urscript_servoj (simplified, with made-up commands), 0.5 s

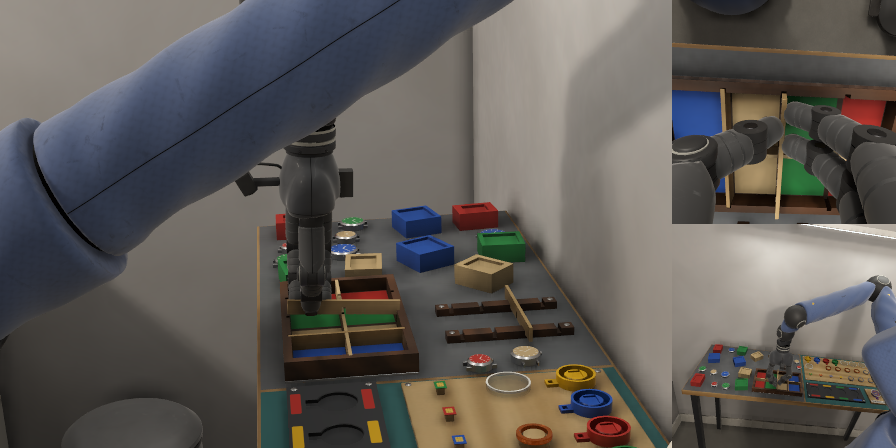R joints 125 32 -110 127 -69 24 130, 575 -77 53, -3 4 -100, 58 82 2, 0, tips 0 -12 176, 15 9 177, -15 9 178. Torso joints 415. Base. Camera -156 -1076 550, 58 75 -32, 78 -62 -5
servoj([2.1834, 0.5531, -1.9182, 2.2227, -1.2055, 0.4246, 2.2755])
rq_move(255)
set_thumb([0.000, -0.012, 0.176])
set_index([0.015, 0.009, 0.177])
set_middle([-0.015, 0.009, 0.178])
set_torso([0.415])
set_base([0.000, 0.000, 0.0000])

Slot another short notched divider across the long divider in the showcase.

servoj([2.1878, 0.5301, -1.9189, 2.2499, -1.2176, 0.3710, 2.3120])
set_thumb([0.000, 0.005, 0.168])
set_index([0.015, -0.005, 0.171])
set_middle([-0.015, -0.007, 0.171])
set_base([0.000, 0.000, 0.0001])
